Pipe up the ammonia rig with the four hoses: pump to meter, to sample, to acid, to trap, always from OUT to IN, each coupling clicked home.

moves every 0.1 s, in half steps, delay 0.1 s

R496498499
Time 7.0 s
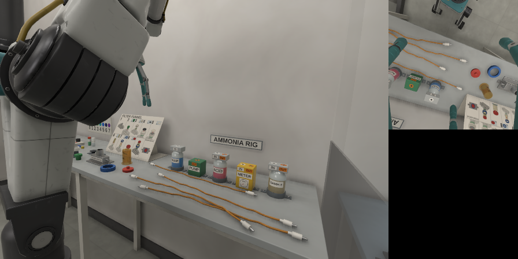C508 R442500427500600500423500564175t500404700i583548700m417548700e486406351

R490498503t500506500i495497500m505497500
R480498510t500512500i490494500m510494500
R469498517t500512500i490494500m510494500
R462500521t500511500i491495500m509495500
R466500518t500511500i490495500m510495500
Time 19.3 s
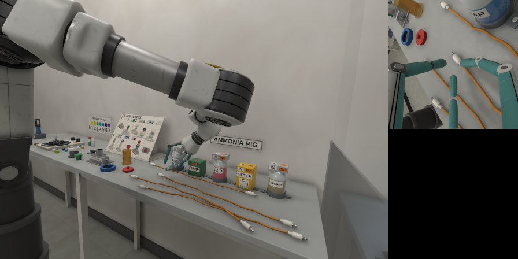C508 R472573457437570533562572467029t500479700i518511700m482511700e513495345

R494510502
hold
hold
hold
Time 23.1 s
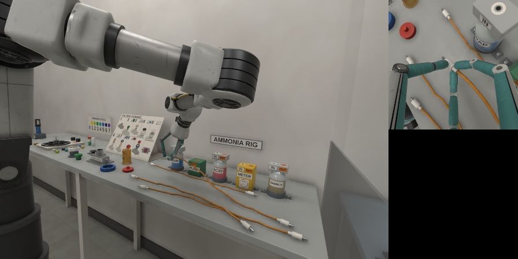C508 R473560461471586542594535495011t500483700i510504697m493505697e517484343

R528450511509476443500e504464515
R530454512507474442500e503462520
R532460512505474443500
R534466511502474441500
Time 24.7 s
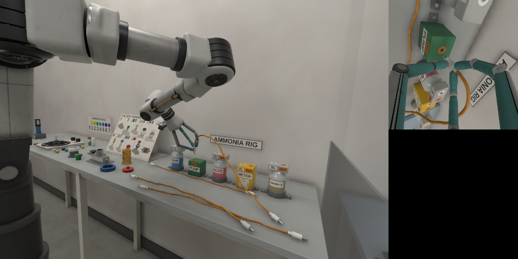C508 R503551471558573536550433555011t500483700i509504697m493505697e510471372

R517530510
R512522505
hold
hold
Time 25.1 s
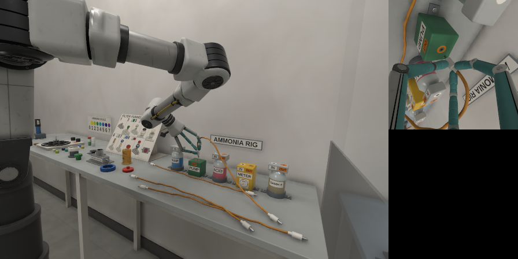C508 R507556472563570534544432558011t500483700i509504697m493505697e508473376

hold
hold
R498500501502500506500
R500500500503500512500
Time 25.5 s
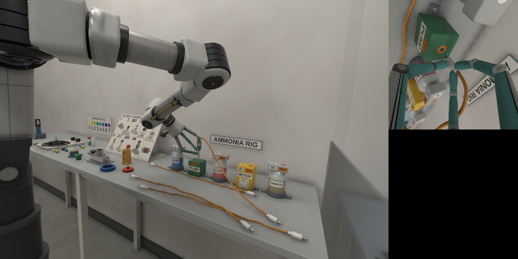C508 R507556472563570534544432558011t500483700i509504697m493505697e508473376

R501500498507500517500
R501500498507500519500
R501502496507500519500
R501502498507500517500
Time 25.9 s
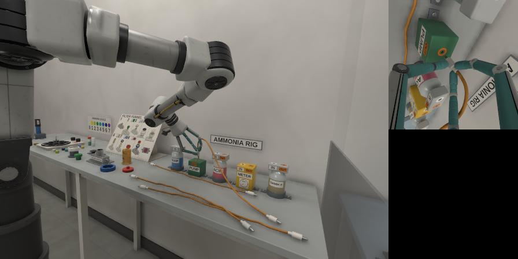C508 R507557472556574537551434556011t500483700i509504697m493505697e510473372

R499502498
R498502501
R496502501
hold
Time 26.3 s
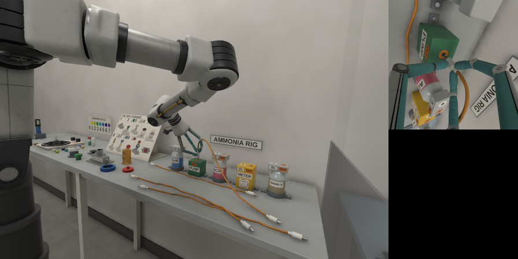C508 R507558472551577539555436554011t500483700i509504697m493505697e512474368

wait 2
R495498497
R493500498
R495502497
R496502499
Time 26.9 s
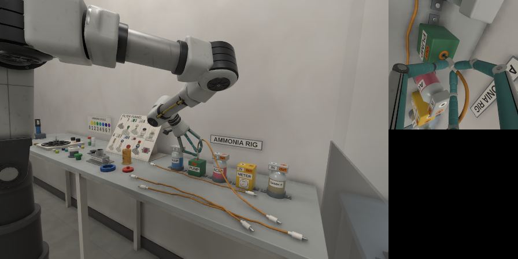C508 R506558472551577539555436554011t500483700i509504697m493505697e512475368

R498504501
R500504500
R500508500e501500496
R498510499e501502496
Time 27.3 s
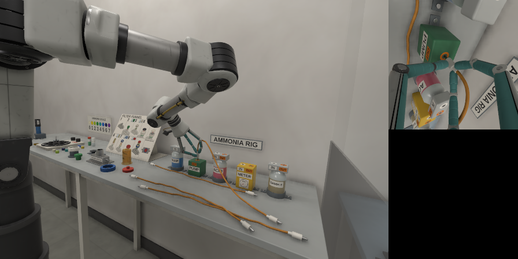C508 R507559472551576539555436554011t500483700i509504697m493505697e512475368

Re500498500
hold
Rt500499500
R498506499
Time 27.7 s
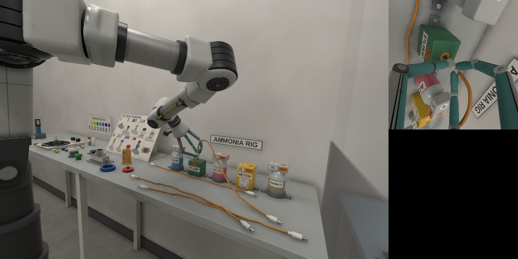C508 R507559472552576539554436554012t500483700i510506697m493507697e511475368

hold
hold
R498500499
R498492499
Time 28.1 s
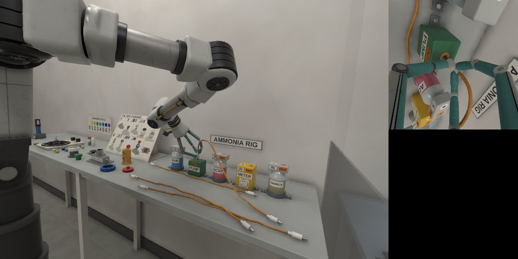C508 R506559472552576539554436554013t500483700i510506697m493507697e511475368

R498488499
R498486501
hold
R496490499
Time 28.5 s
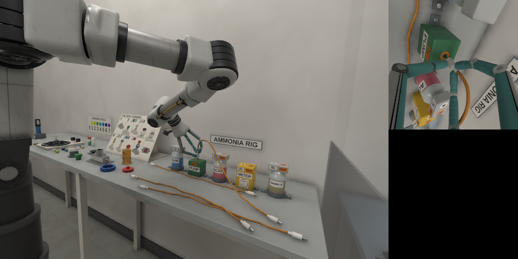C508 R507558472551577539555436554012t500483700i510504697m493505697e512474368

R496494499
hold
hold
hold
R496500499
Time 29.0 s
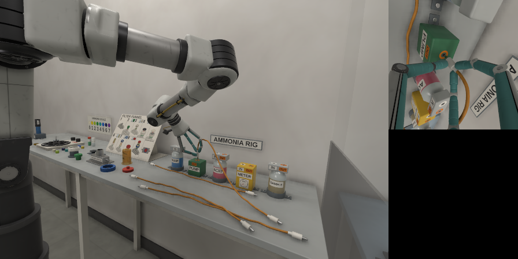C508 R506558472551577539555436554012t500483700i510504697m493505697e512474368

R495502497
R495504497
R496504499
R498504501
R500506500
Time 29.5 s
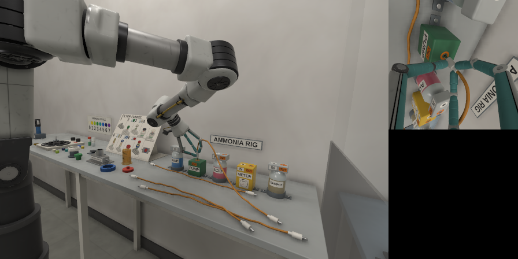C508 R506559471551577539555436554012t500483700i510504697m493505697e512474368

R500508500
R498508499
R496506499
hold
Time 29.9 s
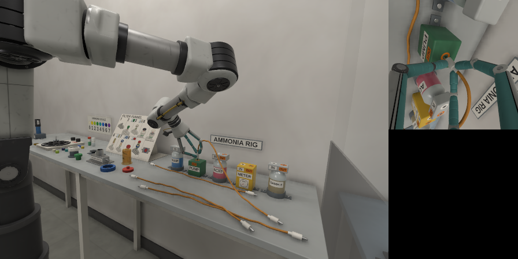C508 R507560472551576539555436554012t500483700i510505697m493505697e512475368

hold
hold
R495508497
R493514496
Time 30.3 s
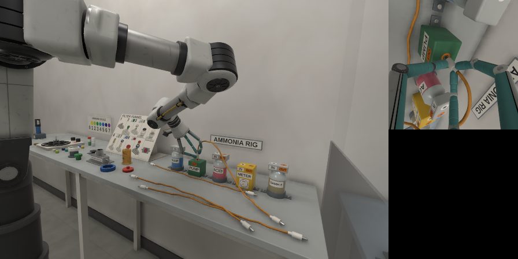C508 R506560472551576539555436554012t500483700i510505697m493505697e511475368

R492522494
R492526494
R492530494
R492532494i492494497m510495496
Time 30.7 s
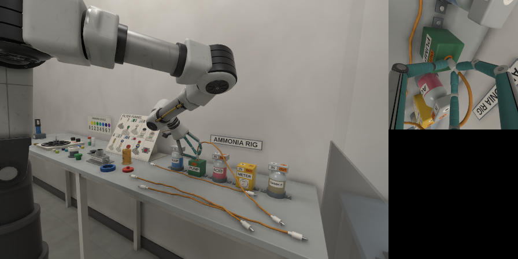C508 R506562471552576539554435554014t500483700i509508697m493508697e511477368

R494536493i492492497
R494538493i493489497m509491496e499510498
R494538493i492491498m510492497
R495532495
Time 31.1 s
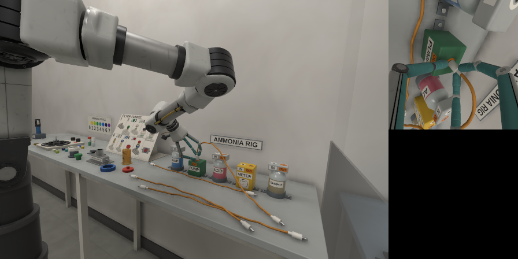C508 R505564471552575540554435553018t500483700i509512697m492512697e511479368

hold
hold
hold
R496528495
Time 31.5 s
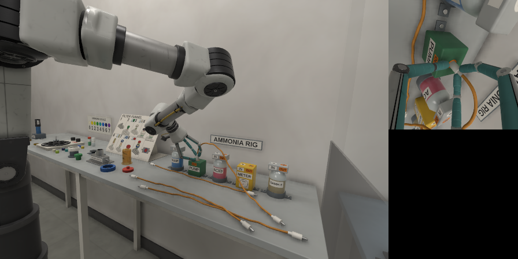C508 R505564471553575540554434553019t500485699i508514697m491514697e511479369

Ri493490498m510490497
R499516498t500499500i497495499m505496499
R502500501t500499500i500500501m500499500
R505492503t500498500i501500500m499500500
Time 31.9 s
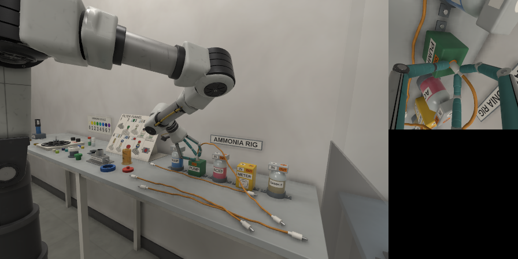C508 R505565471552575540554434553021t500485699i508515697m491515698e511479369

R505486503497500503500t500498500i502500500m499500500
R495486495t500498500i502501500m499501500
R481486484
R465486470t500497501i503499501m498499501
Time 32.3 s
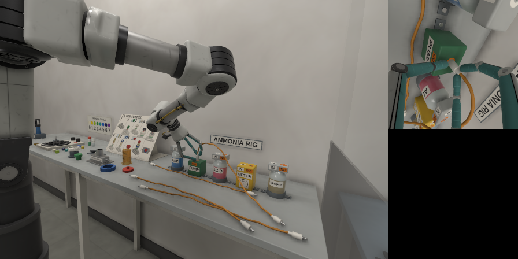C508 R505563471551577539555436554024t500483699i510516697m489515698e511477368

R455484458t500498500i503497501m497498501e508490483
R459480449489494497500t500498500i505496501m495497501
R469478446473488493500t500499500i504497501m496497501
R489476445453480488500i504498501m496498500
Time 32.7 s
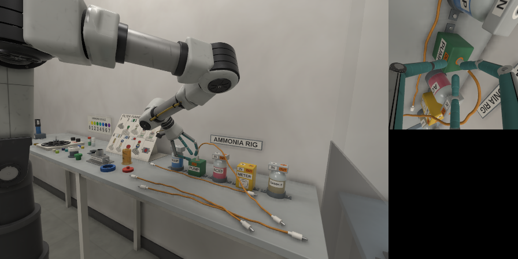C508 R499561464551577538553437557026t500480699i514512698m485512699e512476366

R503478443438474486500m498499500
R524478435430470488500
R538480427428468493500e499432502
R556482418429468497500e501438489
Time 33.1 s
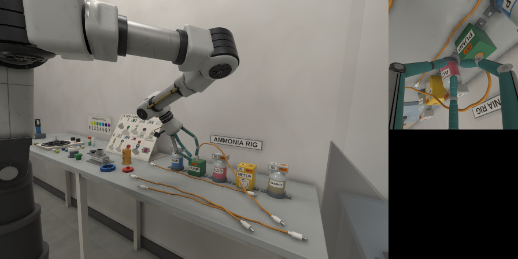C508 R501558452553583517538459583028t500480699i517511699m483511699e512467369

R571484412430468501500e504444478
R582488407431468505500e508458469
R592492404434470508500e512468459
R597496402439470511500e512480459
